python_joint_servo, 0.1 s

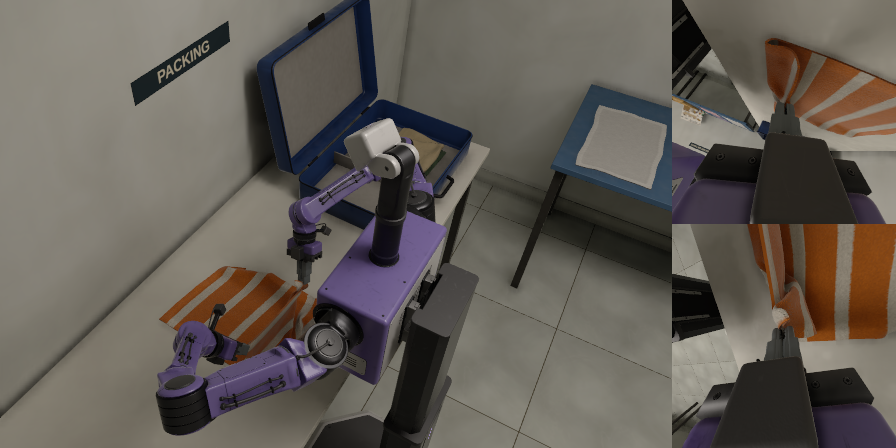R joints 77 63 80 127 -64 -76 -5, 333 -131 133, -22 35 -91, 97 -4 -25, 5. L joints 114 63 34 121 -34 -49 125, 345 162 132, -22 -61 -76, 97 -5 -24, 2. Torso joints 831. Base. Camera -265 884 1535, 32 -64 -70, -87 -49 5
right.servo_j([1.352, 1.096, 1.401, 2.213, -1.117, -1.321, -0.087])
right.gripper.move(0.005)
left.servo_j([1.993, 1.103, 0.598, 2.118, -0.602, -0.861, 2.181])
left.gripper.move(0.002)
torso.move(0.831)
base.move(0.000, 0.000, 0.000)

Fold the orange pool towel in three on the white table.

right.servo_j([1.323, 1.042, 1.389, 2.108, -1.108, -1.295, -0.148])
right.gripper.move(0.004)
left.servo_j([1.882, 1.017, 0.655, 1.997, -0.522, -0.857, 2.105])
left.gripper.move(0.000)
